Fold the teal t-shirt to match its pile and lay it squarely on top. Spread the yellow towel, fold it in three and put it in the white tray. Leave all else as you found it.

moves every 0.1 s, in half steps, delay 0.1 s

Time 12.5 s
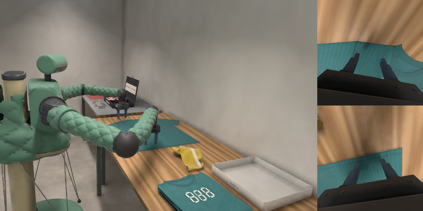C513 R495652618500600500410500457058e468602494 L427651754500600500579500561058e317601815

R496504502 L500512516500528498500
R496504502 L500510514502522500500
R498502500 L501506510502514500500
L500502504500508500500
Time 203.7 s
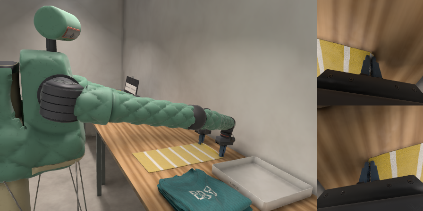C513 R607660597489599494411487457004e540569501 L583660646489599495589512543005e462587639

L498500498
hold
hold
R493492495502500498508 L494490497502500500508
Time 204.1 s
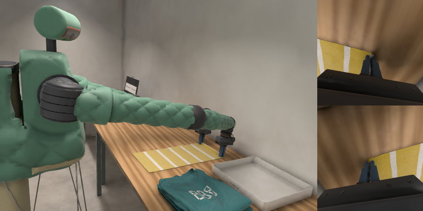C513 R607660597489599494411487457004e539569501 L583660646489599495589512543005e462587639

R489480493504500498490 L489478495502500498490
R483464490503500496500 L483462492502498496500
R478452485505500493500 L476450489503498494500
R472444481505500491500 L470444484505500491500
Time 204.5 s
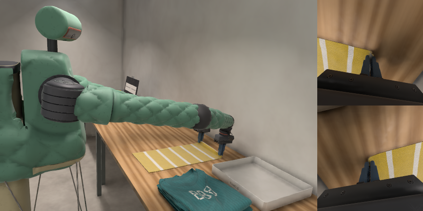C513 R605657597491599496410490457004e543566495 L581657645491599496589510544005e458587643

R465444478507500489500e521470459 L465444480505500489500
R461448477506500487500 L463446478505500487500
R459450477506500487500 L459452477505500487500
R457458477506500487500 L457460477506500487500
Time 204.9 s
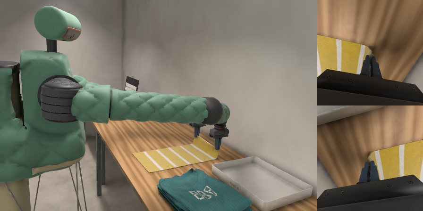C513 R597644592501600501410501456004e550555479 L573644641500600501590500544005e447586653

R455462475506500487500 L455464475506500487500e461496529
R450466474506500487500 L452464474506500485500e459500527
R448466474508500485500 L450466474506500485500e457504525
R448470472508500485500 L446472472506500485500
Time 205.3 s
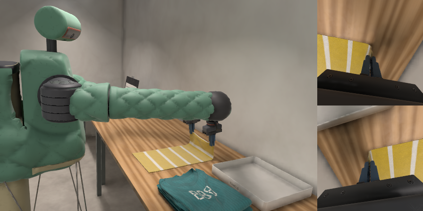C513 R587637587511599506411513457004e553547465 L563636636511599506589488544004e435585662

R446476470508500485500e504480469 L446474472508500483500
R446484472508500485500 L448484472508500483500
R448492472508500485500 L448494472508500485500
R448504470508500483500 L448504472508500483500
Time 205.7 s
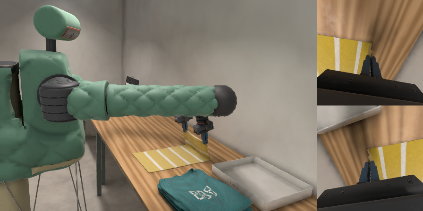C513 R575633581523596512413526458004e555540455 L551632630523597512587474543004e422586669

R448512472508500483500 L448510472508500483500
R446518472508500483500e501512490 L448516472508500483500
R448522472508500483500e501512490 L446522472508500483500
R450524474508500483500 L450524472508500483500
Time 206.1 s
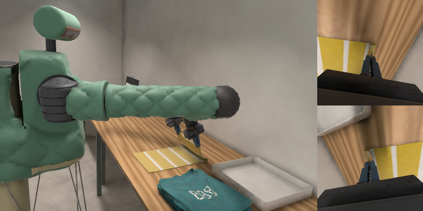C513 R564636576536592518417540460004e555539448 L540635624535592517582461541004e410589673

R452528474506500485500 L452526474508500485500
R454532473506500487500 L455530475506500487500
R457536475505500489500 L455534477507500489500
R457538477505500489500 L457538477507500489500e470520500
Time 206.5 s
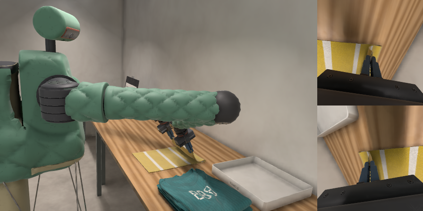C513 R554643570545586523422550462004e555544445 L529642619545587522578450539004e399593674

R457540479505500487500 L459540479507500489500
R461540481505500489500e499536508 L463540478505500489500
R468536484503500494500 L470534482503500492500
R476526487503500496500 L476528487
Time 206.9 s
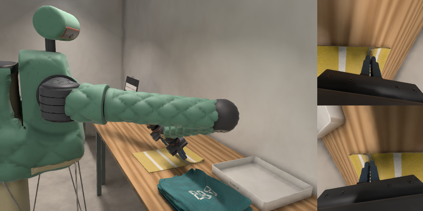C513 R545652566551582525426557464004e555551445 L521651615551582525574443536004e392597674

R484522488 L483520490502500498500
R493510493502500498500 L491508493
R496500497
hold
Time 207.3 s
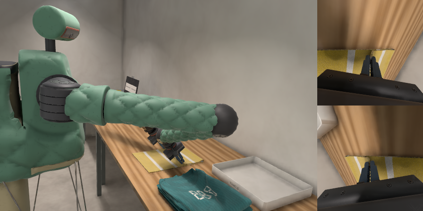C513 R543656565553581527427559465004e555555445 L518655613552581526573442536004e389600674

hold
R500496498500500500510 L498496498500500498510
R500496498500500500514 L498496498500500498514
R498496496 L498494496
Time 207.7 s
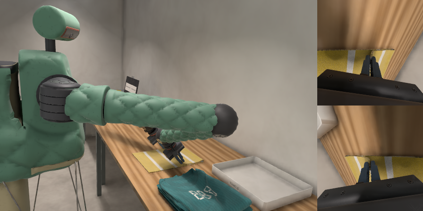C513 R542656565553581526427559465017e555555445 L518655614552581526573442536004e389600674

R495494495 L496494497502500500513
R491496495 L491496495
R487496494 L489496491
R483498490 L485498490
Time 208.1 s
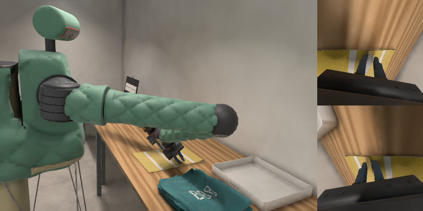C513 R541655564553581526427559465018e555555445 L517655613552581526573441536020e388600674

R480496488500500500503 L480498488
R478496489e500500504 L478496489
R478494489500500500504 L476492489500500500503
R476488487 L476486489
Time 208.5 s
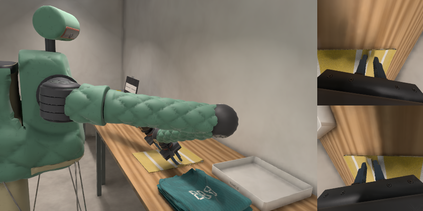C513 R537655562553581527427559465022e555556444 L513655611553581526572441536020e386600674

R478482487 L478482487
R485486492 L485488490
hold
L500496498
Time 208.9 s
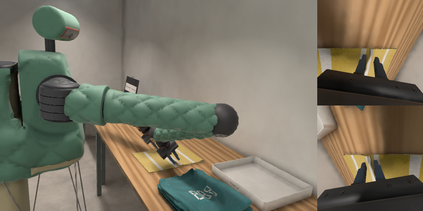C513 R533653560553581526427559465022e555555444 L509652609553581526572441536023e384599675

hold
hold
hold
hold
R487490492498500504503 L489490491498500504503
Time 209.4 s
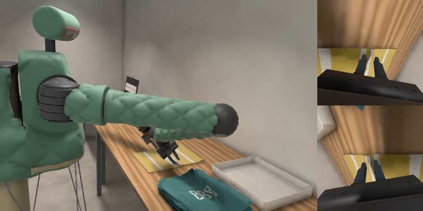C513 R533653560553581526427559465022e555555444 L509652609552581526573441536023e384599675

R474480485495500509506 L476482485495500509506
R461472481494500513500e502478498 L461476479494502513500
R448472474492500517505 L450474472492502517508
R438480469489500522500 L442480467491500521500e503484506
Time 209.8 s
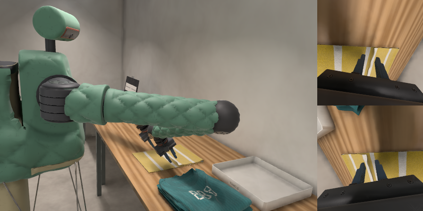C513 R527649557547585523423552463033e555552443 L503649606547586523577448537032e383597676

R431488464487500526500 L431488462489500526500e501486506
R425496463487500528500 L425496463487500528500e497492504
R423504461487500528504 L423504461485500528505e494498501
R423508461485500528500 L425508461486500530500
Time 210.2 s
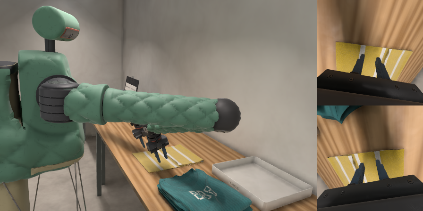C513 R514647551532593516416536459033e555550441 L490647599532593516584464541032e382594677

R431512464485500526500 L431512464487500528500
R446526472490500519500 L446524472490500519500
R461538481495500513500 L461536481495500513500
R474540487e497530508 L474540487
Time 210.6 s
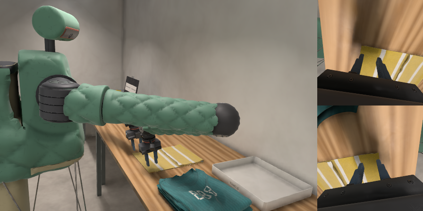C513 R498652543514599507411515456037e555554441 L475652592514599506589485543037e379595677

R485532492498500504500 L485534492498500504500
R493518495 L491520495
hold
hold
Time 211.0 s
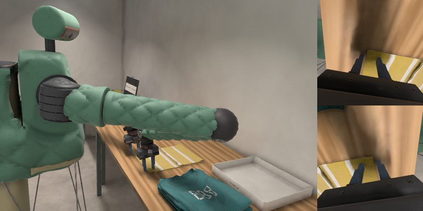C513 R496658542511599505411512456037e555559442 L472658591511599505589488543037e377598676

R498498496
hold
hold
R500498498
R500500498 L500500498
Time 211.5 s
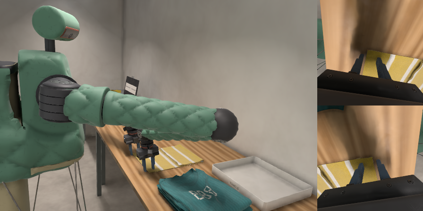C513 R495658542511599505411512456037e555559441 L472658590511599505589488543037e377598676

R500502498 L500502498
R500504498 L500502498
L500502498
R500502498 L500502498
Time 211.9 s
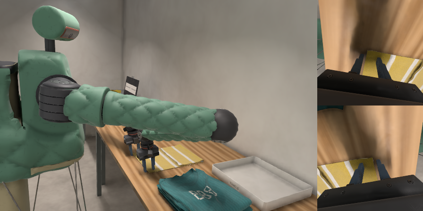C513 R496659542511599505411512456037e555559441 L472659591511599505589488543037e377598676

R500504498 L500502498
R500504498 L500502498
R500502500500500500495 L500502498500500500495
R502504500 L502502498
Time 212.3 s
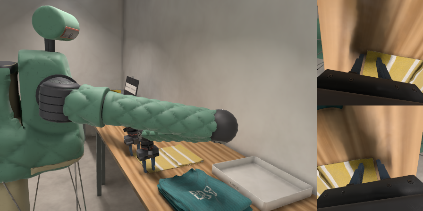C513 R496660542511599505411512456037e555560441 L472660591511599505589488543037e377598676

R504502502500500500491 L504502500500500500491
hold
R506502501502500498495 L506502501502500498485
R506502501 L506500499
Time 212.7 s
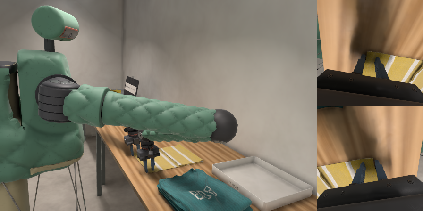C513 R496660543511599505411512456024e555560442 L473660591510599505589489543023e378598676

R504500502502502500494 L504500500500500498495
R506500501 L504500500
R504500500500500500496 L504498500500500500495
R504500500 L504500502
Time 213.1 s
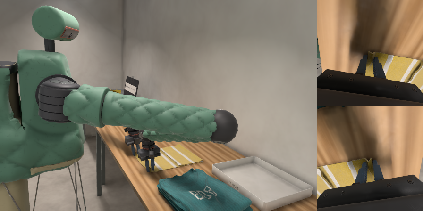C513 R497660543511599506411512457018e555560441 L474660591511599505589488543019e378598676

R502502500500500500496 L504500500502500500496
R504502500 L504500500
R504500500500500500495 L502502500500500500495
R504502500500500500495 L502500502500500500495
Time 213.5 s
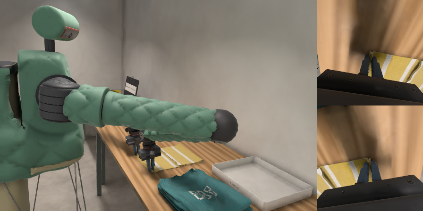C513 R499660544511599506411512456005e555560441 L475660592511599506589487543005e379599676

L502502500
hold
R500502498
R500502498500500500490
